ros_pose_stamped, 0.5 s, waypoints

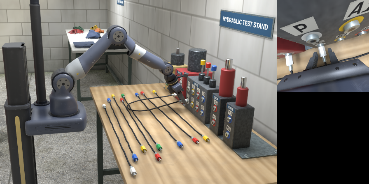R 734 20 67, 50 0 -87, 1 -100 0, 36. Base. Camera 47 -1688 694, 23 92 -30, 97 -23 2
pose: {position: {x: 0.7336, y: 0.0196, z: 0.0665}, orientation: {x: -0.966, y: -0.004, z: -0.257, w: 0.001}}
gripper: {position: 0.0362}
base: {forward: 0.0000, left: 0.0000, turn_left: 0.000}

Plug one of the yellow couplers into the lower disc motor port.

pose: {position: {x: 0.6980, y: 0.0375, z: 0.1064}, orientation: {x: -0.966, y: -0.035, z: -0.257, w: 0.008}}
